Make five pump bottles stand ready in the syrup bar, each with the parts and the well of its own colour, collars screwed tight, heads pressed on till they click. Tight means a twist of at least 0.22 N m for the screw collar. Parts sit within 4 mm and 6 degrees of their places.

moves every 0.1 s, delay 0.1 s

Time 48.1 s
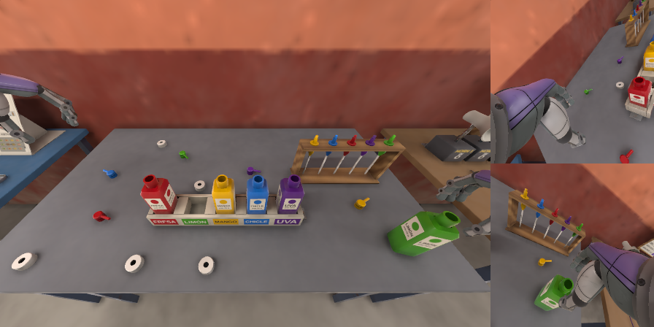C545 R609574291500600500525500597064t515507625i521586626m504586625r488587622e614491202 L392549329500600500449500414065t515493625i521414626m504413626r488414621e376526240 E500545

R500528500
R500534500
R500531500t500502500m500497500r500497500
R500523500t500508500i500494500m500492500r500492500
R500514500t500511500i500490500m500489500r500488500
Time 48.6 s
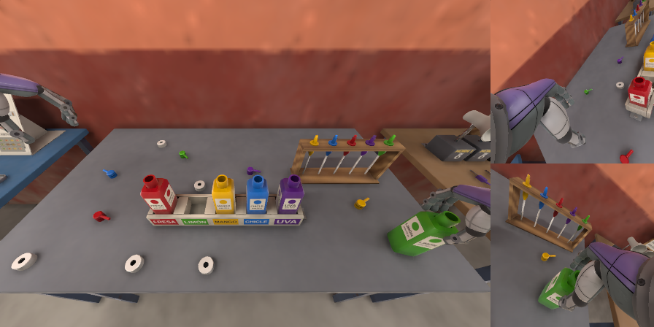C545 R609587291500600500525500597063t515508625i521586626m504586625r488586622e619500205 L392549329500600500449500414065t515493625i521414626m504413626r488414621e376526240 E500545

R500506500t500509500i500490500m500495500r500495500
Rt500498500i500496500m500501500r500501500
Rt501512499i500495499m500496499r500498500
Rt502526495i500487497m500492498r500496499
Rt503537490i499481496m500488497r500495499
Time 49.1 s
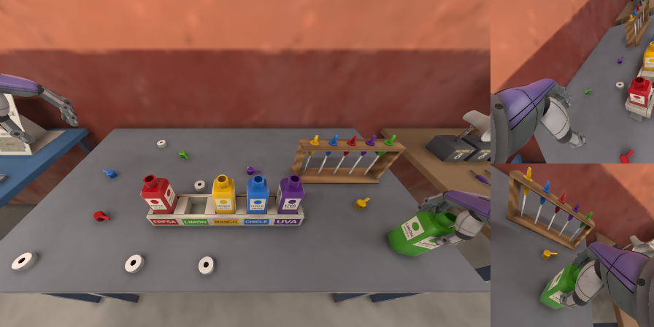C545 R609590291500600500525500597052t515513625i521579626m504580625r488580622e620502206 L392549329500600500449500414065t515493625i521414626m504413626r488414621e376526240 E500545

Rr500495499e502509495
Rt502536490i499479496m500487497e503516491
Re503519490
Rt502534490i500479496e503518490
Rt501532492i500480497m501488498e502518492
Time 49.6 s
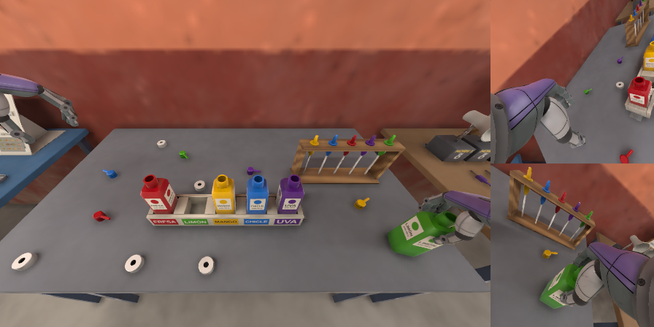C545 R609590291500600500525500597049t516515625i520579625m503579625r487579621e621507203 L392549329500600500449500414065t515493625i521414626m504413626r488414621e376526241 E500545

Rt501530493i500482497e502518492
Rt500528493i500483497m501489498e501518493
Rt500526494i500484497m501490498r501496500e501518493
R500492500500498501500t500525495i500485498r501497500e499512491
R500478500500494501500i500486498m500491498e497500489
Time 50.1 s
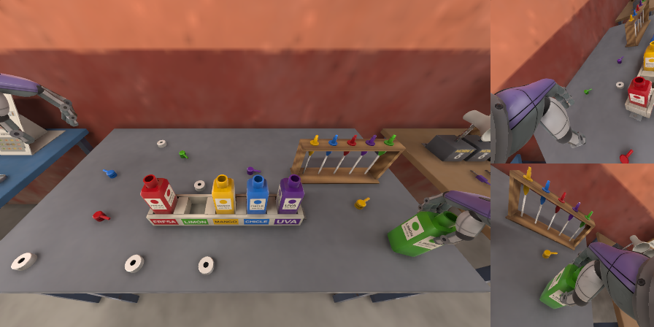C545 R609590291500600500524500597049t516514624i521579625m504579625r488579622e622518198 L392549329500600500449500414065t515493625i521414626m504413626r488414621e376526240 E500545

R501461501501490500500e494490489 L500500500
R501446500501485500500e493490487
R500440500500482500500e495495490
R500438501500480500500e499501496
R496441501500480500500t500528494i500485498m501490498r500496499
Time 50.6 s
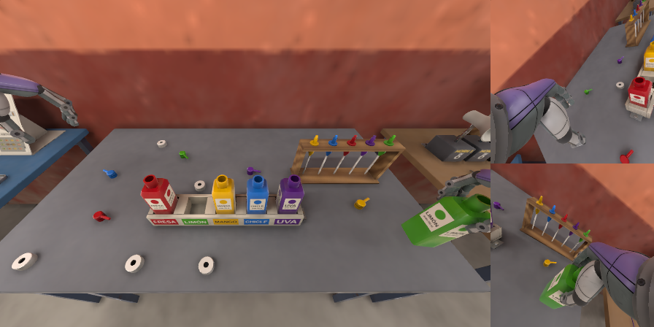C545 R609571291500600500505500600049t516514624i521578625m504579625r488579622e620515193 L392549329500600500449500414065t515493625i521414626m504413626r488414621e376526241 E500545

R492443502500480500500
R485450502500480500500
R477456504500479500500
R471465505500480500500
R467473506500480500500
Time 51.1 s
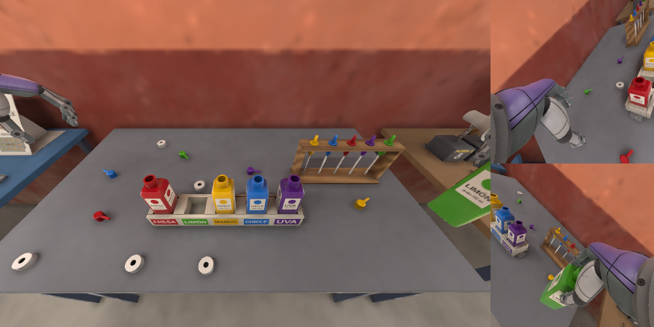C545 R603544292500600500468500595049t515514624i521578626m504578626r488579621e622517199 L392549329500600500449500414065t515493625i521414626m504413626r488414621e376526241 E500545

R462482506500480501500t500527495m500491498r500497500
R456489507500480501500
R449493508500480500500
R445496508500481500500
R443499508500481500500
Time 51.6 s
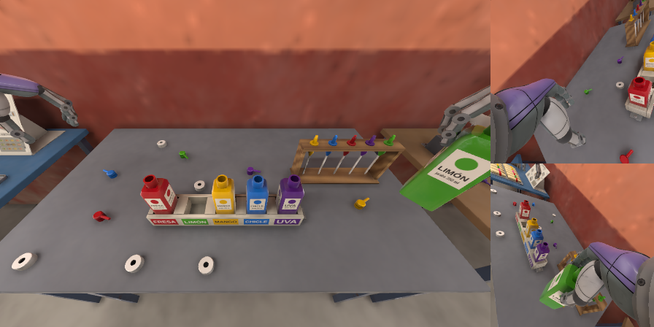C545 R579535296500600500434500575049t515514625i521578626m504578626r488579622e627523225 L392549329500600500449500414065t515493625i521414626m504413626r488414621e376526241 E500545

R443499509500481500500e493515564
R443499509500481501500e486511565
R443498509500481501500e481509563
R442499508500481500500e474508564
R442498509500482500500e469504560
